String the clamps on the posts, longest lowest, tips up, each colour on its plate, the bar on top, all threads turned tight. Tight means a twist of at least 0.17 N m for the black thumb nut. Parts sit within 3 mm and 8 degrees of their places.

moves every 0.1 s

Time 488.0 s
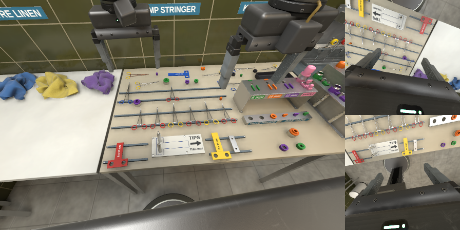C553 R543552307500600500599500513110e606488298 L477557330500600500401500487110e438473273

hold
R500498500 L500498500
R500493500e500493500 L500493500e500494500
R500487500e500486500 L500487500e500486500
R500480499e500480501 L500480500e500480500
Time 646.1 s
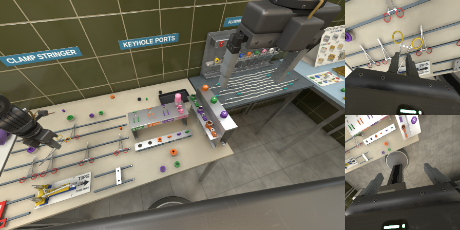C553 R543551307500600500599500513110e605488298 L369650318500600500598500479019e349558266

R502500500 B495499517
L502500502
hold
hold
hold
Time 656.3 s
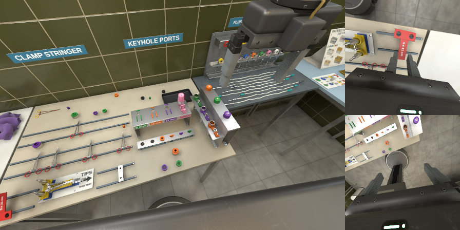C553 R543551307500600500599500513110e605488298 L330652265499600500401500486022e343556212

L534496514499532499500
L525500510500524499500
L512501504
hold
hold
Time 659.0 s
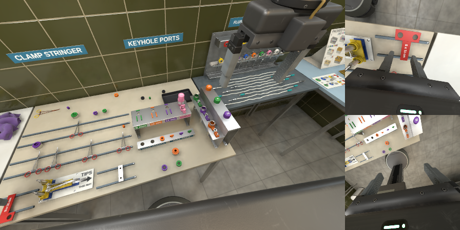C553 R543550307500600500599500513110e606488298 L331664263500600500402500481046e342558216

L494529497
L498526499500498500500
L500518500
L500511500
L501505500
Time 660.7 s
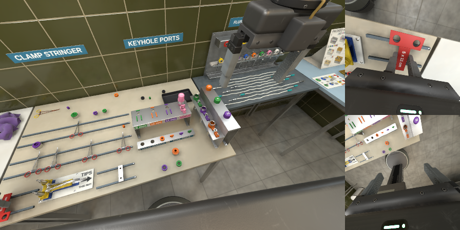C553 R543551307500600500599500513110e606488298 L329669263500600500403500475027e342559218

L508450503500507500500
L516455506500515500500
L525472510499525500500
L531489513499531500500
L536499516499535500500
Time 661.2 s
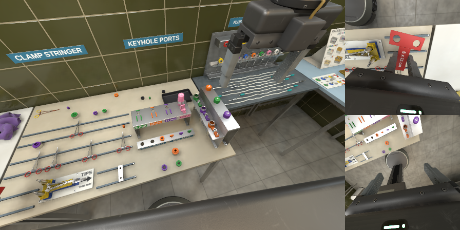C553 R543551307500600500599500513110e605488298 L338651266499600500400499507027e343555212

L537502516500537500500
L538502516500538499500
L538502516500538499500
L538502516500537500500
L537502515500536500500
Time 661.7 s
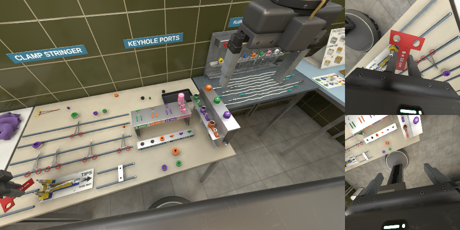C553 R543550307500600500599500513110e606488298 L357652274500600500426500567027e342558222

L533502514500533500500
L530502512500530499500
L525501510500525499500e500503523
L519500508500519500500
L513500506500512500500
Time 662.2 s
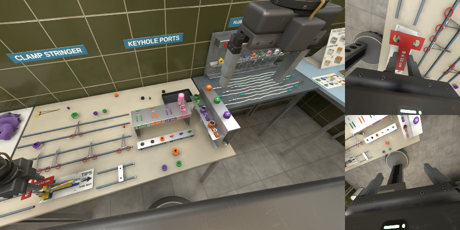C553 R543551307500600500599500513110e606488298 L371653280500600500464500593027e342561233

L508501502500507500500
L504500501500504500500
hold
L500500500
hold
hold
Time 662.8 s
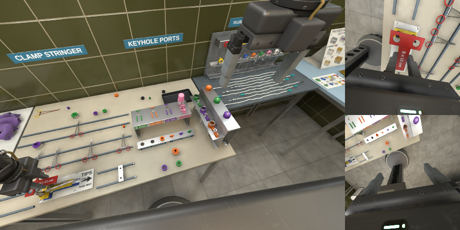C553 R543551307500600500599500513110e606488298 L374653281500600500474500597027e342562235

L499508500
L499517500
L500526499
L500529500
L500524500
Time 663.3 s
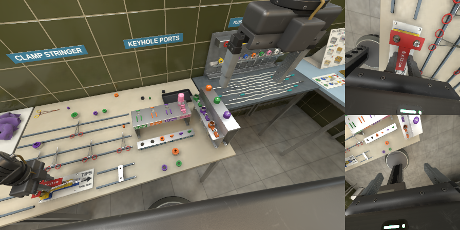C553 R543551307500600500599500513110e606488298 L374661281500600500474500597027e342565238

L500516500
hold
L500502499500500500513
hold
hold
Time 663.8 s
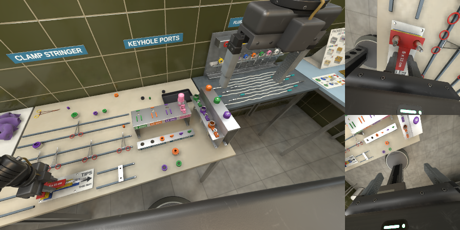C553 R543551307500600500599500513110e606488298 L374667281500600500474500596034e343567239

hold
hold
hold
L501493500500500500503
L500484501500499500510
L500470505500497500500
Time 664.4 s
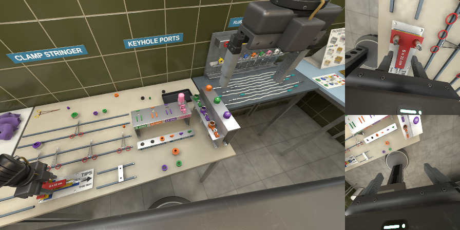C553 R543551307500600500599500513110e606488298 L374664281500600500473500596050e343565238

L498462511500493500500
L496468523500486500500
L494482535500479500500
L493495545500474500500e505500535
L492501550500471500503e508502541
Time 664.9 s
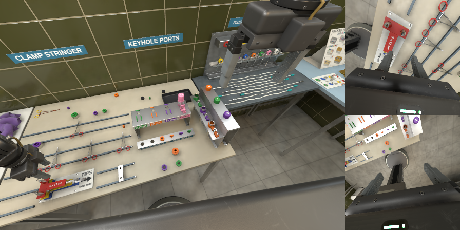C553 R543551307500600500599500513110e606488298 L371652295500600500447500585050e343563246

L492503551500471500500e510504541
L493504551500470500500e513501545
L492503551500470501500e515497544
L491502551500470501500
L491503551500470500500
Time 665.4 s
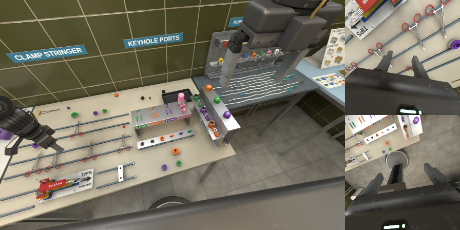C553 R543550307500600500599500513110e606488298 L367653321500600500411500546053e350563268

L492504550500470500500
L492505549500471501500e527500544
L492504549501471501500e530499545
L492502545501474501500
L494503539501477501500
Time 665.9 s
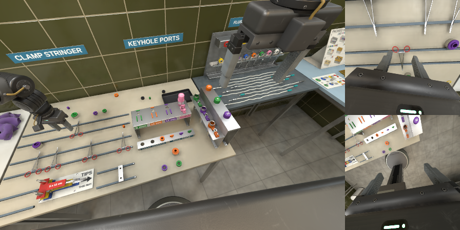C553 R543551307500600500599500513110e606488298 L364655346500600500400500496053e365565290

L495503532500481501500
L495502525500486500500
L496501516500491500500
L498501510501494501500
hold
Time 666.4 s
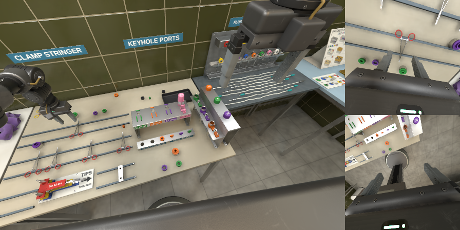C553 R543551307500600500599500513110e605488298 L362656357500600500404500473053e380568303

L499500501
L499500500500500500500
hold
hold
hold
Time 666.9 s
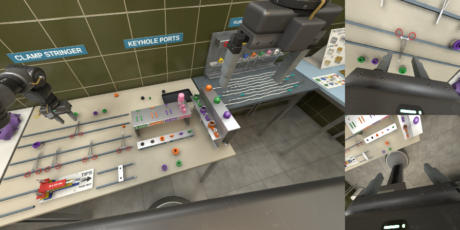C553 R543551307500600500599500513110e606488298 L362656358500600500404500472053e381568303

L500506499500500500495
L500514498500501500484
L500527498
L500535498500501500500e514523505
L500537498500501500500e520526507
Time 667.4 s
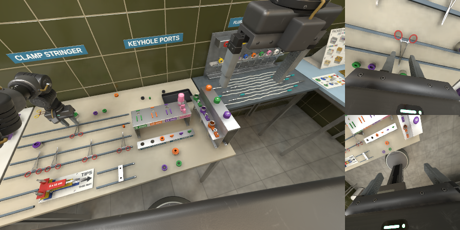C553 R543551307500600500599500513110e606488298 L362666357500600500404500473037e384575305

L500531500e524526508
L500521500e521521507
L500513500
hold
hold
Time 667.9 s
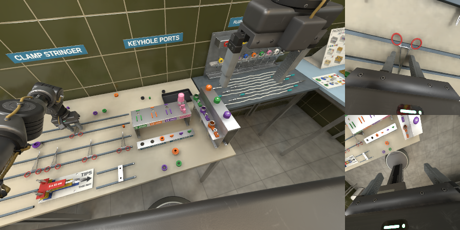C553 R543550307500600500599500513110e605488298 L362676357500600500404500474037e393584307

hold
L500500500500500500478
hold
hold
L500500500
